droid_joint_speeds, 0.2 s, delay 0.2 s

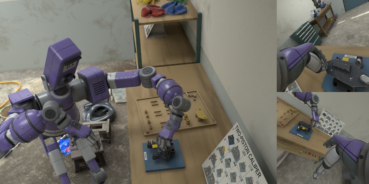R joints 130 42 -65 111 -88 81 -156, 481 -54 1089, 0 1 -100, 67 74 1, 96, tips 15 -12 123, 21 106 124, 4 106 125, -13 107 122. L joints -45 124 73 67 137 -71 -71, 582 302 946, 1 -6 -100, -29 96 -6, 10, tips 17 -35 124, 24 -60 125, 6 -60 125, -10 -43 56. Torso joints 343. Base. Camera 1479 -371 2014, -71 43 -55, 56 83 -7

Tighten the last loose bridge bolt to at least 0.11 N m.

[0.00, 0.00, 0.00, 0.00, 0.00, 0.00, 0.00, 0.00, 0.000, 0.000, 0.000, 0.000, 0.000, 0.000, 0.000, 0.000, 0.000, 0.000, 0.000, 0.000, 0.65, -0.18, -0.69, 0.85, -1.44, 0.72, 2.46, 0.83, 0.000, 0.005, 0.000, 0.000, 0.007, 0.000, 0.000, 0.004, -0.001, 0.000, 0.000, 0.000, 0.000, 0.000, 0.000, 0.00]
